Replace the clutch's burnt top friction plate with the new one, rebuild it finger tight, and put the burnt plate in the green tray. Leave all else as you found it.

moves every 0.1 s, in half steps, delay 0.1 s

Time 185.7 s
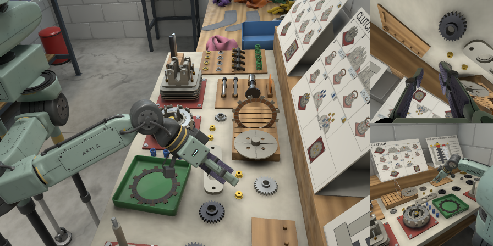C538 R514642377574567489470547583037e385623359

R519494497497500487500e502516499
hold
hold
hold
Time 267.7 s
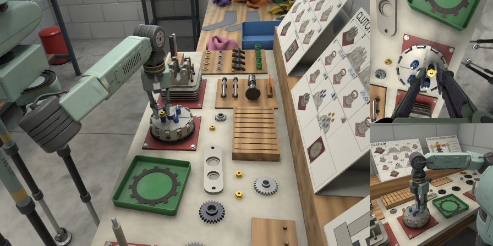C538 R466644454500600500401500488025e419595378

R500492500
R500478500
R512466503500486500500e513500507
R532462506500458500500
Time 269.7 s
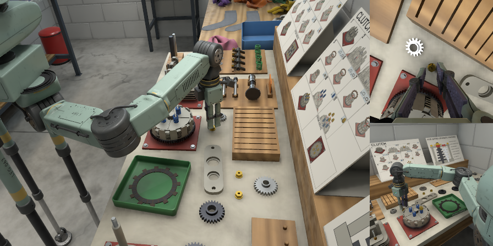C538 R506662460501600500537500407025e447615393

hold
R502510499
R504520499
R502524500
R500522500
R500514500
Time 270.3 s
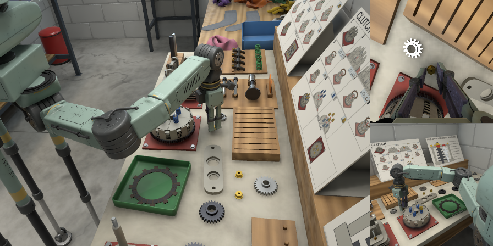C538 R507666460501600500537500407025e447617393

hold
hold
R500498500500500500475
hold
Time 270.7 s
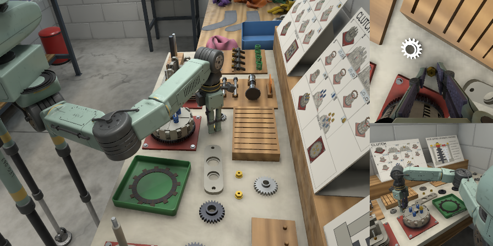C538 R507667460501600500537500407025e447618393

hold
hold
hold
hold
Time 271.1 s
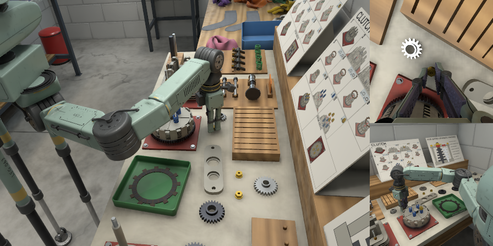C538 R507667460500600500537500407016e447618393

hold
hold
hold
hold
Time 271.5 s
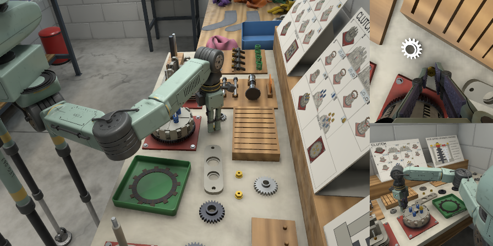C538 R507667460500600500537500407016e447618393

R500484500500498500500
R498468500500492500500
R489452501500462500500
R481448501500426500500e490462500
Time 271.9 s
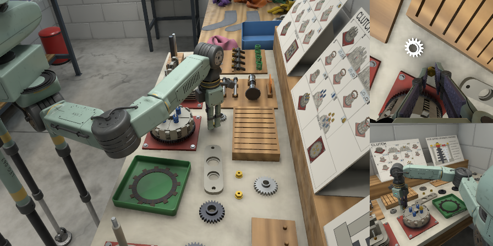C538 R506661460501600500547500412016e447615393

R474452504500404500500e488466497
R470460503500396502500e491482496
R470466503500390502500e487476495
R470466503500388500500e487476495
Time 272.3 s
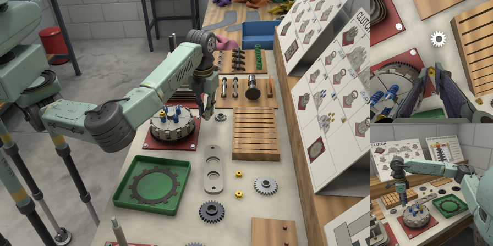C538 R500652461500600500595500468016e444609392

R470468503500390500500e489486493
R470472503500388500500e487482493
R470476503500390502500e491486496
R470474505500390500500e489486495
